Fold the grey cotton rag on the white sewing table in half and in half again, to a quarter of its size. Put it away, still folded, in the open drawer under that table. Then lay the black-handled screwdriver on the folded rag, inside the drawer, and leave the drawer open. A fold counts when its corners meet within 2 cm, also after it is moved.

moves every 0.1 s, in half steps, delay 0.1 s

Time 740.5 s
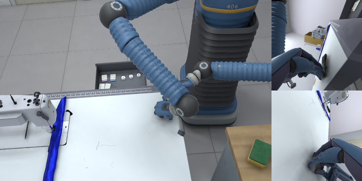C550 R519758426517593534406505535007t516525644i514558642m506536576r491532571e467664495 L523756438464569437584553510004t514473644i515442643m506466581r491469570e683714456

L510488500502500502500
L510490500503500507500t501510499e512508502
L513492498506500513500t499506499
Ri500501500 L514494499509502520500t498503499
L517496497512504524500t497497500
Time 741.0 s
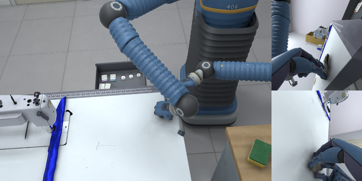C550 R519757426517593534406505535007t516525644i515558642m506536576r491532571e467664495 L525754438461569439582556512013t518482645i515442643m506466581r491469570e687715456

L519496497515504529500t497494500
L519496497515504531500t498494500
Ri500501501 L519496497513504531500t499495500e535592541
L519496497513504529500
L517498497512502524500
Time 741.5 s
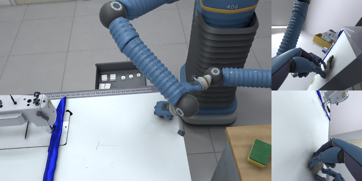C550 R519757426517593534406505535007t516525644i515558642m506536576r491532571e466664495 L528753437442564449566573518007t516476645i515442643m506465581r491469570e698736464

L513500498509502520500
L509498497506502513500
hold
hold
hold
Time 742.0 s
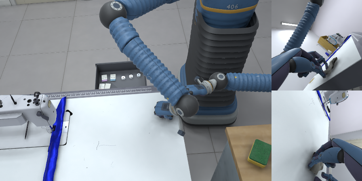C550 R519757426517593534406505535007t516525644i515558642m506536576r491532571e466664495 L531753437433559455555580522006t516475645i515442643m506465581r491469570e702750472

hold
Lt499500499
hold
Ri501501500 Lm500500501
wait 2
Ri500501501
L499496504
Ri499501501 L493492507500500502500
L486490508
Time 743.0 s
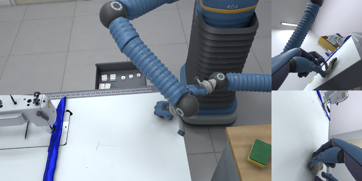C550 R519757426517593534406504535007t516525644i516558642m506536576r491532571e467664495 L530753437432558455555581522005t516473644i515442643m506465581r491469570e702750472

L484490507498498502500
L486492508
L488498508
L493502505t499502499
L497506504
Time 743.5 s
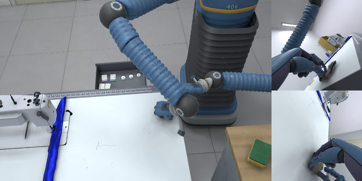C550 R519757426517593534406505535007t516525644i515558642m506536576r491532571e467664495 L526752439432557454554581522005t516473644i515442643m506465581r491469570e698752472

L500508502
L500508502t499502499e497504504
L500506500e498502502
L502500500e498502502
Lm500501500e498506502
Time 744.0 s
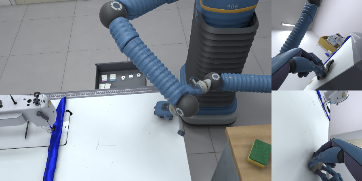C550 R519757426517593534406505535007t516525644i515558642m506536576r491532571e467663495 L525755439432557454554581522004t516472644i515442643m506465581r491469570e697753473

L502498502t498503500m500501499
hold
L502496500t498504500
L506492499498502498500t498505500
L509490497497504495500
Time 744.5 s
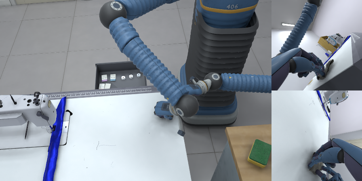C550 R519757426517593534406505535007t516525644i515558642m506536576r491532571e467664495 L526755439432557454554581522004t516473644i515442643m506465580r491469570e697754473

Ri499502501 L506492499493510495500t498504500
L502494502487514494500
Ri500502501 L502496502485514493500
L502498502489510494500t499499500
L500502500495506495500t499498500
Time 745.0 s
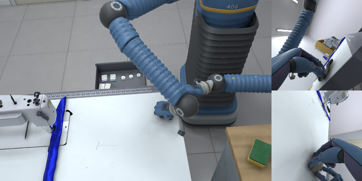C550 R519757426517593534406505535007t516525644i515558642m506536576r491532571e467664495 L526754439431557455560579509007t515476645i515443643m506466581r491469570e699747470

L500506500
L500508500498502500500
L502510502
hold
Lt500506500
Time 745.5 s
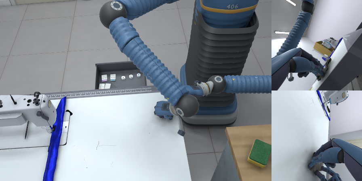C550 R519757426517593534406505535007t516525644i515558642m506536576r491532571e467664495 L526756439431557455562579505000t514469645i515443643m506465580r491469570e700746469

hold
Lt500508499
R502496500 Lt500509499
R501488496 Lt501510499
R501480494i499501500 Lt501511499
R503478496500494500500 Lt501512499
R502482498502488500500i500499499 Lt501513499
R502484500506480499500 Lt501514499
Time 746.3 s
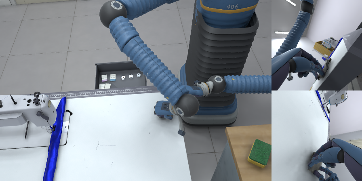C550 R519755425517592534406505533008t516525644i515559643m506536576r491532571e467663495 L526756438431557455562579505001t515470644i515442643m506465580r491469570e700746469

R502482500509474497500i500499500
R504482501511470498500 Lt501515499
R504482503510470500500 Lt501516499
R504482503510470500500e516488489
R504482503509474497500e514488490 Lt501517499
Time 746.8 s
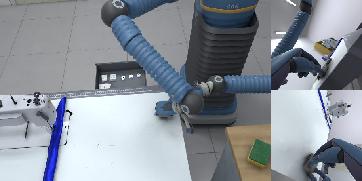C550 R519751426509589545401504511008t516525644i515559643m506536576r491532571e469661493 L526755438431557455562579505002t515471644i515442643m506465580r491469570e700746469

R504486501506482499500
R502492502502488500500 Lt501518499
hold
Lt501519498
hold
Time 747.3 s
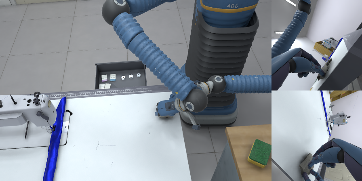C550 R518749426502587549400505495008t516525644i515559643m506536576r491532571e470658493 L526755439431557455561579505003t515471645i515442643m506465580r491469570e700746469

Lt501520498
R502496502502500502500t499500500
R503498509501500506500m500500503 Lt501521497
R504500513499500514500t499500499e519496485
R505502519500500522500e532474481 Lt501522497
R506504521500500522500t499500499e541472475
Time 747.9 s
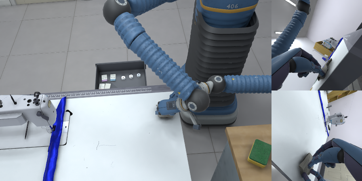C550 R518750428496587550400498495007t516526644i515559643m506536577r491532571e471657492 L526755439431557455561579505003t515472644i515442643m506465581r491469570e700746469

R505500517499500518500e532478481 Lt501523497
R502508513500500510500
R501510506501500504500
R501512504 Lt501522497
R502508500
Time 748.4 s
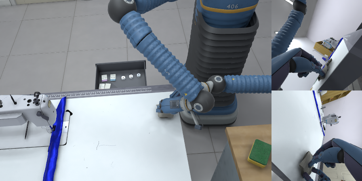C550 R518752431486585550401487495005t516527644i515559643m506536577r491532571e477653489 L526755439431557455561579505004t515473644i515442643m506465580r491469570e700746469

R503504494m500500503
R504500491
R504496489m500499502
R504496489m500499502 Lt501523497
R504496491
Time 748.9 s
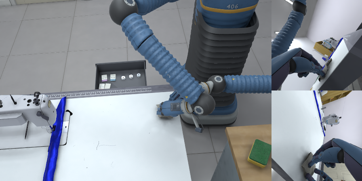C550 R519753429486585550401487496005t516527644i515559643m506536578r491532571e478654487 L526755439431557455561579505004t515473644i515442643m506465580r491469570e700746469

R502496490t498498500
R502496488
R504500489t499498500
R506502489m501499502
R506502491t499500500
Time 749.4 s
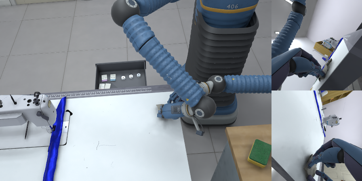C550 R519754426486585550401487495007t516525644i515559643m506535579r491532571e480655486 L526755439431557455561579505004t515473644i515442643m506466581r491469570e700746469

R505500493
R503498496
hold
hold
R491492503496500499500t498499500i500501500
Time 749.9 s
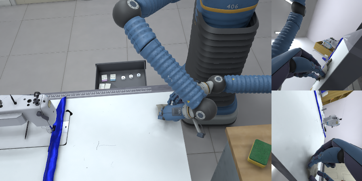C550 R520754424486585550401487495007t517525644i515559643m507535579r491532571e482656485 L526755439431557455561579505004t515473644i515442643m506466581r491469570e700746469

R484488501494500497500t498495500i500504500m500500502
R477486502493500495500t498492499i500507500
R477486502493498495500t499489499i500510500
R477488502493498495500t499488499i500510500e478496518 Lt501522497
R479488502493500495500t498486498i500510500m500501502e481496517
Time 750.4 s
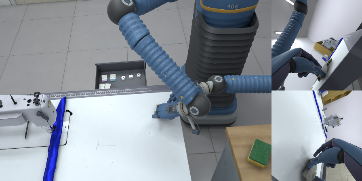C550 R515752424489588545401490495018t517518644i515568643m506534580r491532571e476655489 L526755439431557455561579505004t515473645i515442643m506466581r491469570e700746469

R477486502493500495500t498486498i500510500e478498518
R477486502493498495500t499486497i500511499e478500518
R477486504493498495500t499486497i500511500e478498520
R479488506493500495500t499488497i500509500
R486490508494500497500m500500499
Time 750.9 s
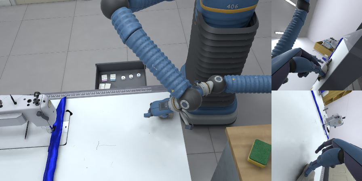C550 R508750424494592539400495495044t516501643i515585642m506535582r491532571e469653495 L526755439431557455561579505004t515473645i515442643m506466581r491469570e700746469

R496494511496500499500t499494499
R506496513498500500500
R509498516
R511500516
R510500514 Lt502521497
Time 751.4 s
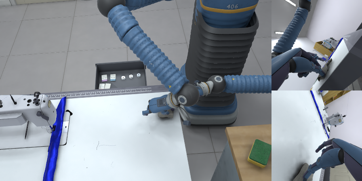C550 R508750427495593537400496495053t515494642i515588642m506535581r491532571e466652499 L526755439431557455561579505004t515473645i515442643m506466581r491469570e700746469

R507498507
hold
hold
R502496502
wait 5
R502498500
R502502502
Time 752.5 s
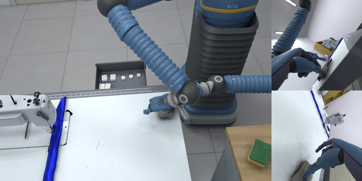C550 R509750428495593537400496495053t515493642i515588642m506535581r491532571e466652499 L526755438431557455561579505004t515473645i515442643m506466581r491469570e700746469

R504506503
R504508503
R504506501
R502506502
R504506503
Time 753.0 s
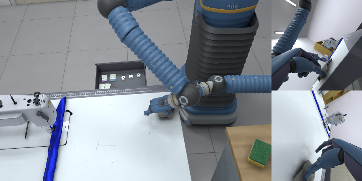C550 R509753428495593537400496495053t515493642i515588642m506535581r491532571e466654499 L526755438431557455561579505004t515473645i515442643m506466581r491469570e700746469

R504508503 Lt501521497
R504506501
R502506502
R504506503
R504508503
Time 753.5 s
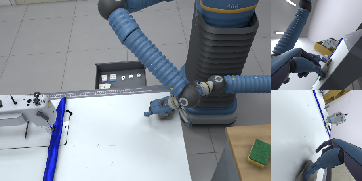C550 R510755429495593537400496495053t515493642i515588642m506535581r491532571e466655498 L526755438431557455561579505004t515473645i515442643m506466581r491469570e700746469

R504506503
R502506502
R502504502 Lt501520497
R502496502t501501500 L502496502500500500500
hold
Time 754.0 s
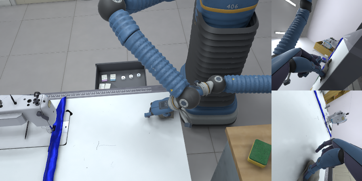C550 R510757429495593537400497495054t514493641i515588642m506535581r491532571e466656497 L526755439431557455561579505005t515473644i515442643m506466581r491469570e700746469

L502500500t501518497
R502496500
Lt500515497
Rt501500500
Lt499514497
R502498500t501500500
R501500496 Lt498513497
R501500492
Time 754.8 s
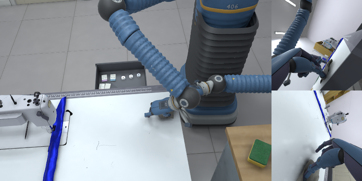C550 R510757429495593537400496495052t515494642i515588642m506535581r491532571e466656497 L526754438431557455562579505008t516477644i515443643m506466581r491469570e700745469

R503500492 Lt498512497
R503500492
R504498491
R504498491 Lt498512498
R504500491
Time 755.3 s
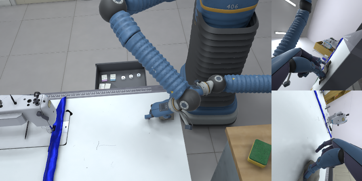C550 R510757426495593537400497495052t515494642i515588642m506535581r491532571e467657496 L526754439431557455562579505007t516476644i515443643m506466581r491469570e700745469

R501498492 Lt498511498
R501498492
Rt502499500
Lt497510498
hold
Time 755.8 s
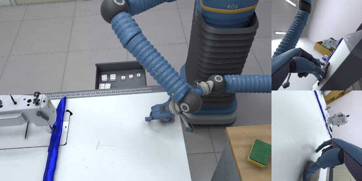C550 R511757424495593537400497495053t515494641i515588642m506535581r491532571e469657495 L526754439431557455562579505007t515476644i515443643m506466581r491469570e700745469

Lt497509498
R502496500t501502500i500498500 L504500501t498511498i500498500
R502482500t500505501i500495500 L508494499t498515497i500495499
R502468502498500500500t500508502i500492500 L514488499t498516497i500495500
R497462508494500497500t499510502i500490500 L518484499t498516497
R494466513491500494500t499511502i500489500e482488521 L518484499503502496500
R491476515483500491500t500511501i500489500 L514484499505506493500t499505499m501499500
